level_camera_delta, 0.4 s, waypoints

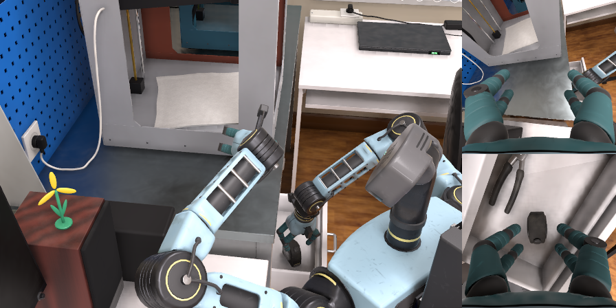R 187 1192 1193, -9 97 24, 94 0 35, 54, tips 19 -35 131, 19 35 131, -19 35 131, -19 -35 131. L 31 729 1031, -10 54 84, 96 28 -7, 87, tips 19 51 131, 19 -52 131, -19 -52 131, -19 52 131. Camera 1773, 0 59 81, 100 1 0

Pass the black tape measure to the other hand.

R494539508500499500486t500508500i500491499m500491499r500509499 L500500500500500500501t500500500i500500500m500500500r500500500
